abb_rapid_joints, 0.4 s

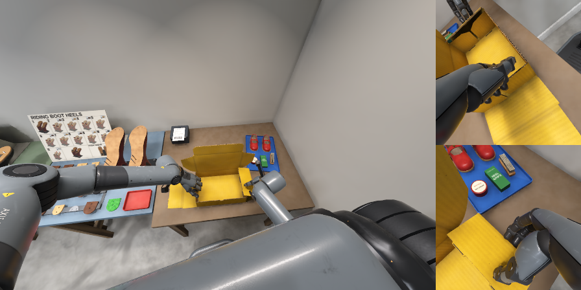R joints -31 17 -14 116 -1 -65 107, 368 -281 87, 30 52 -80, 15 -85 -50, 51, tips 17 13 124, 27 81 125, 6 80 125, -16 81 121. L joints 67 36 -106 93 85 -33 -34, 443 46 70, 4 27 -96, 21 94 27, 0, tips 67 -95 79, 27 -81 105, 6 -85 111, -16 -79 106. Torso joints 836. Base. Head -17 52. Camera 120 -22 805, 59 -18 -78, -30 -95 0
T_ROB_R: MoveAbsJ [-30.6,17.0,-14.4,116.4,-0.9,-65.5,107.0], vmax, fine, tool0;
T_ROB_R: g_MoveTo 51.2;
T_ROB_R: Set_thumb [16.7,12.5,124.0];
T_ROB_R: Set_index [26.6,80.5,124.7];
T_ROB_R: Set_middle [5.6,80.0,124.7];
T_ROB_R: Set_ring [-15.6,80.6,121.1];
T_ROB_L: MoveAbsJ [66.6,36.3,-106.1,92.6,84.5,-33.5,-34.1], vmax, fine, tool0;
T_ROB_L: g_MoveTo 0.0;
T_ROB_L: Set_thumb [66.6,-94.8,79.4];
T_ROB_L: Set_index [27.2,-80.9,105.1];
T_ROB_L: Set_middle [5.6,-84.9,110.7];
T_ROB_L: Set_ring [-15.8,-79.1,105.6];
Set_torso [836.5];
Set_base [0.0,0.0,0.0];
Set_head [-17.3,51.7];

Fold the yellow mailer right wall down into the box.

T_ROB_R: MoveAbsJ [-30.2,12.5,-21.7,112.7,-17.0,-63.4,115.1], vmax, fine, tool0;
T_ROB_R: g_MoveTo 49.9;
T_ROB_R: Set_thumb [16.8,13.5,123.9];
T_ROB_R: Set_index [26.5,79.4,124.6];
T_ROB_R: Set_middle [5.6,80.4,124.5];
T_ROB_R: Set_ring [-15.9,80.4,121.1];
T_ROB_L: MoveAbsJ [66.5,35.2,-106.7,91.3,84.4,-34.3,-33.6], vmax, fine, tool0;
T_ROB_L: Set_index [27.2,-83.0,106.5];
T_ROB_L: Set_middle [5.6,-85.6,111.3];
T_ROB_L: Set_ring [-15.8,-81.5,107.1];
Set_base [-0.1,0.0,0.0];
Set_head [-17.1,51.6];
